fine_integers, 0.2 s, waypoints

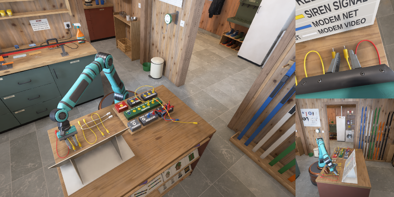R 793 -381 28, 45 19 -87, 38 -93 0, 30. Base. Camera 1442 -65 979, -71 20 -67, 23 97 4
79308,-38106,2762,-28925,-5641,-7488,2955,0,0,0

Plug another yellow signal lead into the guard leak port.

79273,-38142,1563,-28946,-5617,-7480,2955,9,11,-1
